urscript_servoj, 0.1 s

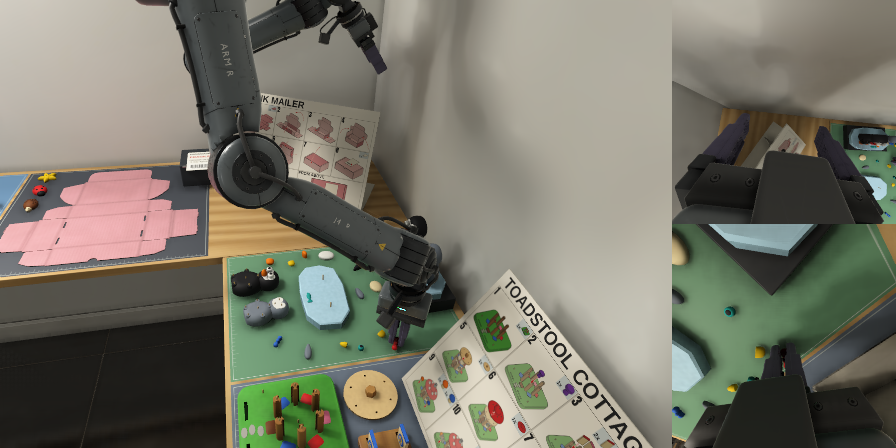R joints 2 26 -14 63 -42 -50 -11, 355 -358 800, 0 0 -100, 86 -50 0, 9. L joints -18 0 0 139 4 -87 -4, 410 252 1180, 56 0 -83, 0 -100 0, 94. Torso joints 682. Base. Camera 107 -920 1514, 15 79 -59, 99 -15 5
servoj([0.0304, 0.4460, -0.2356, 1.0939, -0.7299, -0.8743, -0.1944]) # right
rq_move(230) # right
servoj([-0.3058, -0.0047, 0.0013, 2.4204, 0.0676, -1.5185, -0.0704]) # left
rq_move(0) # left
set_torso([0.682])
set_base([0.000, 0.000, 0.0000])

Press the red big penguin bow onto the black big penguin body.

servoj([0.0554, 0.4322, -0.2552, 1.0579, -0.7069, -0.8691, -0.2088]) # right
rq_move(255) # right
servoj([-0.3063, -0.0059, 0.0016, 2.4207, 0.0678, -1.5185, -0.0717]) # left
